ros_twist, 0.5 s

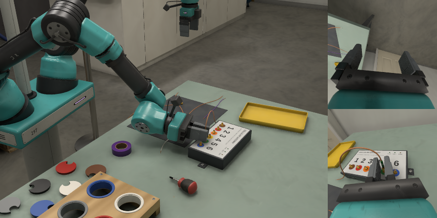R 813 -115 64, 99 12 -12, 12 -99 0, 13. L 534 441 201, 0 0 -100, 0 100 0, 94. Camera 1147 -1067 684, -39 79 -47, 90 43 -2

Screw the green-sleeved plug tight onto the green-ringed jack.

right_twist: {linear: {x: -0.001, y: -0.001, z: -0.001}, angular: {x: 0.00, y: 0.00, z: 0.37}}
right_gripper: {position: 0.013}
left_twist: {linear: {x: 0.000, y: 0.000, z: 0.000}, angular: {x: 0.00, y: 0.00, z: 0.00}}
left_gripper: {position: 0.094}
